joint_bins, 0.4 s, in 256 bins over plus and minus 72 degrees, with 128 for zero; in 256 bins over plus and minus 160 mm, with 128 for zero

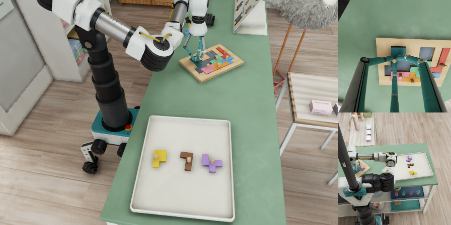R joints 64 14 -84 105 65 -96 74, 473 89 862, -1 0 -100, 97 25 -1, 7, tips 0 -10 198, 8 5 198, -8 5 198. Torso joints 411. Base. Camera 573 -977 1660, -15 65 -75, 98 19 -3

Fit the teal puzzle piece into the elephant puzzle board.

127 128 127 129 126 129 130 22 128 128 128 128 128 128 128 128 128 128 128 128 128
